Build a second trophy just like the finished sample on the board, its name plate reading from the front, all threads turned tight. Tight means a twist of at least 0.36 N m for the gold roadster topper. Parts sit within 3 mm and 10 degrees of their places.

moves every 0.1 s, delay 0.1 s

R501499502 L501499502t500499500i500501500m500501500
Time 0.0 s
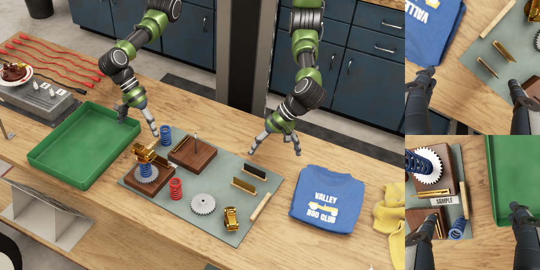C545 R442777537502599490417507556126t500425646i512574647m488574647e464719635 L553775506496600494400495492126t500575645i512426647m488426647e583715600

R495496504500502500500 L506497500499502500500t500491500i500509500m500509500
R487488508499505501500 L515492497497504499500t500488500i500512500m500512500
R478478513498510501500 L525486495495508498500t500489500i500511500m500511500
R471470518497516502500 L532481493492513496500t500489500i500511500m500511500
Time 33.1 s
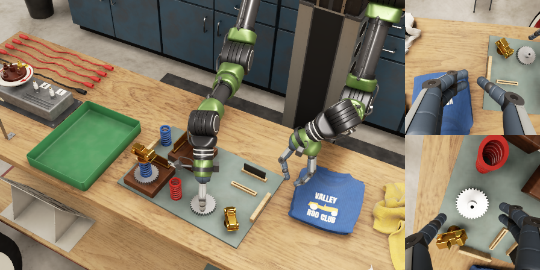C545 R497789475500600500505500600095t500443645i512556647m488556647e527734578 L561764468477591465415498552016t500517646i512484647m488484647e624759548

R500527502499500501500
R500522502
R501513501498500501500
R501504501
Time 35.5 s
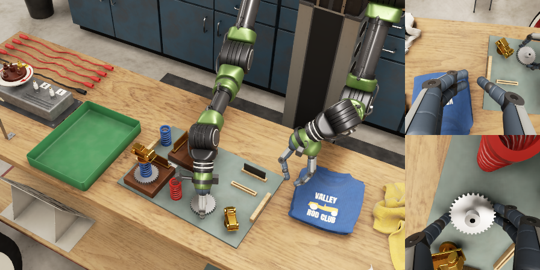C545 R497802475500600501505499600074t500454645i512545647m488545646e527732577 L561764468477591465415498552016t500517646i512484647m488484647e624759548

R501481501m500477497
R501474506499500500500
R501463515499499500500i500476497
R501454525499498500500
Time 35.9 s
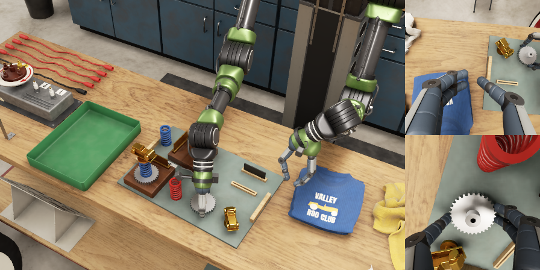C545 R497800475500600501505499600073t500455645i512545646m488545646e527734578 L561764468477591465415498552016t500517646i512484647m488484647e624759548

R500448535499497500500
R500449544500496500500
R501454551501496500500
R501456553501495500500
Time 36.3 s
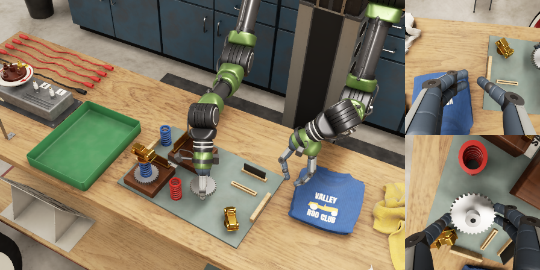C545 R497786483500600500503500600073t500455645i512545646m488545646e528742585 L561764468477591465415498552016t500517646i512484647m488484647e624759548

R501457554501495500500
R501460554501495500500
R501465553501496500500
R501474547501497500500
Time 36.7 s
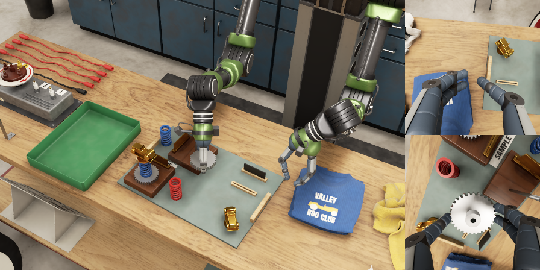C545 R497773499500600500498500600073t500455645i512545646m488545646e529749594 L561764468477591465415498552016t500517646i512484647m488484647e624759548

R501485538
R501493526
R501498515
hold
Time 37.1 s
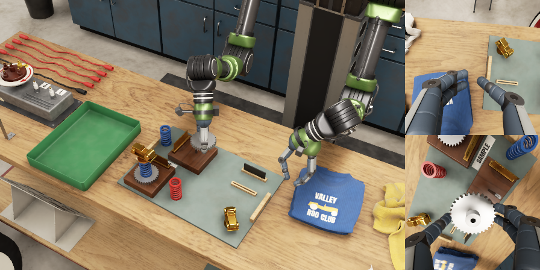C545 R497767511499600500495500600073t500455645i512545646m488545646e529753600 L561764468477591465415498552016t500517646i512484647m488484647e624759548

hold
hold
hold
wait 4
R496499510
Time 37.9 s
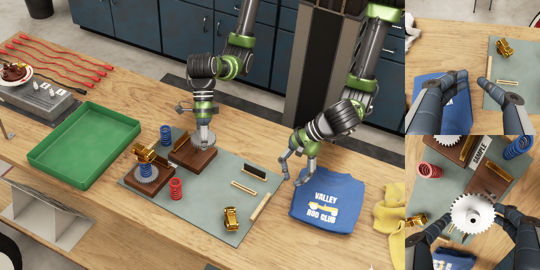C545 R497767513500600501495499600073t500455645i512545646m488545646e529754601 L561764468477591465415498552016t500517646i512484647m488484647e624759548

R491500520500499500500
R485502530
R483503533
R486506528
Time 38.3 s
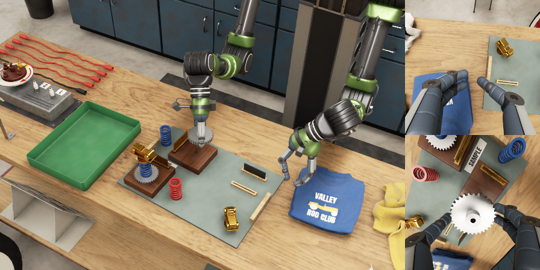C545 R494767518500600501494499600073t500455645i512545646m488545646e529755604 L561764468477591465415498552016t500517646i512484647m488484647e624759548

R491507520
R496509511
R499509505
hold
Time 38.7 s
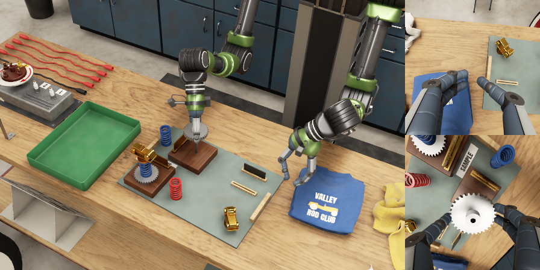C545 R491770524500600501494499600073t500455645i512545646m488545646e529757609 L561764468477591465415498552016t500517646i512484647m488484647e624759548

hold
hold
hold
hold
R501511502
